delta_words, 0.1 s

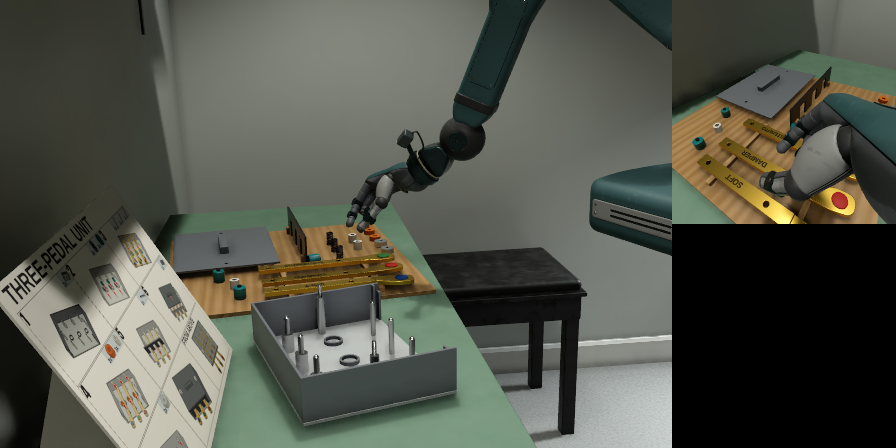R 22 353 1285, -60 74 -31, -41 4 91, 16, tips 15 25 125, 15 68 126, 6 44 75. Base. Camera 1261, -1 27 96, 100 4 0

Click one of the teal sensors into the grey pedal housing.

R down 21 away 56 tipnear 1 cw 5 open 1t500500500i500500500m500500500
